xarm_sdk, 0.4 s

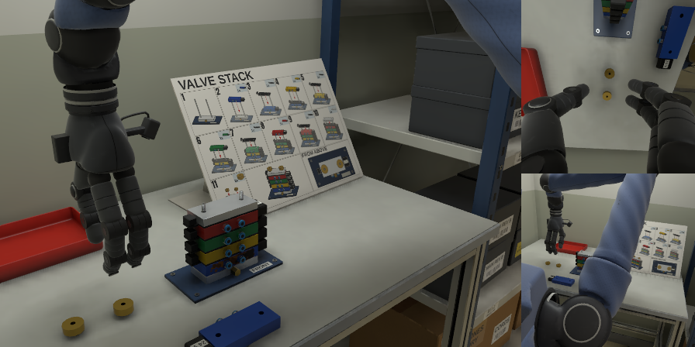R 671 35 114, 1 1 -100, -99 17 0, 65, tips 0 -44 177, 15 43 178, -15 43 178. Base. Camera 152 331 427, 61 -71 -36, -76 -65 0
arm.set_servo_cartesian([671.0, 34.6, 114.5, -179.7, 0.5, -99.8])
arm.set_gripper_position(361)
arm.move_thumb(0.0, -44.2, 176.9)
arm.move_index(15.2, 43.1, 178.0)
arm.move_middle(-15.2, 42.9, 178.0)
base.move(0.0, 0.0, 0.0)

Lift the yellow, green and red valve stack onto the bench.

arm.set_servo_cartesian([652.5, -57.7, 148.4, -180.0, 0.2, -99.9])
arm.set_gripper_position(365)
arm.move_thumb(0.0, -44.6, 176.9)
arm.move_index(15.2, 43.5, 178.0)
arm.move_middle(-15.2, 43.3, 178.0)
